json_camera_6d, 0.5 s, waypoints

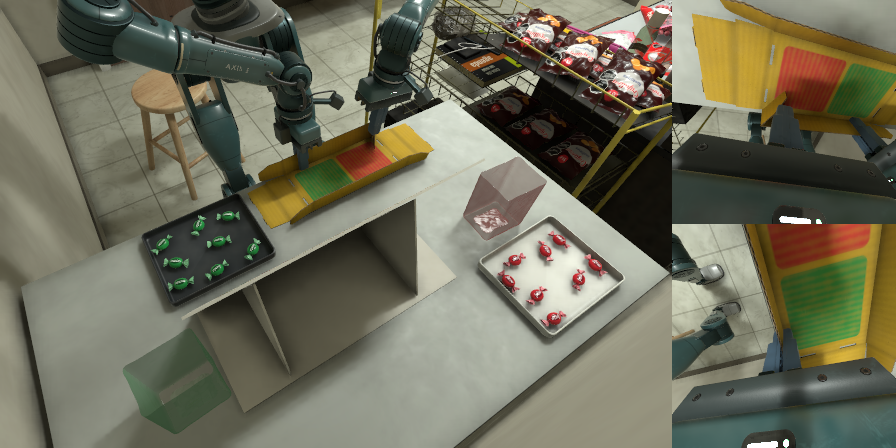R -73 -133 886, 3 64 77, 54 64 -56, 1. L 84 -209 887, -15 60 79, -84 35 -42, 0. Base. Camera 652, 1 -59 -81
{"right": {"position": [-0.073, -0.133, 0.886], "rotation": [0.844, -0.428, 0.323, 0.535, 0.635, -0.557], "gripper": 0.001}, "left": {"position": [0.084, -0.209, 0.887], "rotation": [0.527, 0.723, -0.446, -0.836, 0.348, -0.424], "gripper": 0.000}, "base": [0.000, 0.000, 0.000]}

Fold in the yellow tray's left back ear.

{"right": {"position": [-0.074, -0.131, 0.892], "rotation": [0.845, -0.426, 0.323, 0.534, 0.641, -0.551], "gripper": 0.003}, "left": {"position": [0.184, -0.160, 0.853], "rotation": [0.528, 0.567, -0.632, -0.846, 0.420, -0.329], "gripper": 0.004}, "base": [0.000, 0.000, 0.000]}
